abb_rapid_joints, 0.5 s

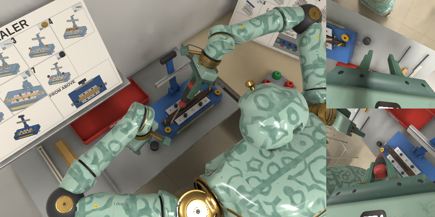R joints 127 30 -96 112 -75 69 -6, 403 15 241, -6 52 -85, 89 -36 -28, 29. L joints 121 61 -98 136 -112 109 -124, 359 231 142, 1 0 -100, -28 96 0, 44. Torso joints 269. Base. Camera 1 392 1096, 41 -27 -87, -55 -83 1
T_ROB_R: MoveAbsJ [127.1,30.0,-95.8,111.8,-74.8,69.0,-5.6], vmax, fine, tool0;
T_ROB_R: g_MoveTo 28.8;
T_ROB_L: MoveAbsJ [121.0,60.8,-98.5,136.0,-111.6,108.9,-124.1], vmax, fine, tool0;
T_ROB_L: g_MoveTo 44.0;
Set_torso [269.1];
Set_base [0.0,0.0,0.0];

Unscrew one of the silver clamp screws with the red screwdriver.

T_ROB_R: MoveAbsJ [135.8,24.8,-103.9,105.8,-70.6,74.1,34.7], vmax, fine, tool0;
T_ROB_R: g_MoveTo 0.4;
T_ROB_L: MoveAbsJ [121.5,60.8,-98.2,136.1,-111.2,109.3,-124.2], vmax, fine, tool0;
Set_torso [266.7];
Set_base [0.1,-0.1,0.0];
